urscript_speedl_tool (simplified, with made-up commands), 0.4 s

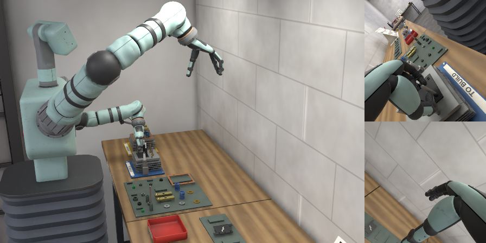R 61 292 1413, 0 100 0, 97 0 24, 81, tips 13 -10 103, 18 89 104, 3 90 105. L -230 785 2029, -1 100 -7, -27 7 96, 9, tips 14 -24 91, 15 -54 92, 5 -36 60. Base. Camera 1756, -1 30 95, 100 3 0

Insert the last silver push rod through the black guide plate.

right: speedl(in_tool([0.000, 0.000, 0.000, 0.00, 0.00, 0.00]), a=5)
right: rq_move(0)
right: set_thumb([0.000, 0.000, 0.000])
right: set_index([0.000, 0.000, 0.000])
right: set_middle([0.000, 0.000, 0.000])
left: speedl(in_tool([0.002, -0.003, -0.066, 0.00, 0.00, 0.00]), a=5)
left: rq_move(224)
left: set_thumb([0.000, 0.000, 0.000])
left: set_index([0.000, 0.000, 0.000])
left: set_middle([0.000, 0.000, 0.003])
set_base([0.000, 0.000, 0.000])
